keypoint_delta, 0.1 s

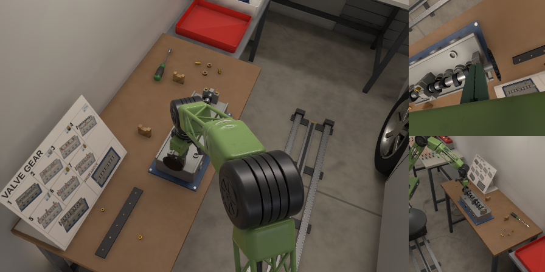R 38 1056 671, 0 100 0, -53 0 -85, 0. Base. Camera 1205, 9 81 58, 99 -11 0

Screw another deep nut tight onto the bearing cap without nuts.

R500500500493500503507500498 B500500500
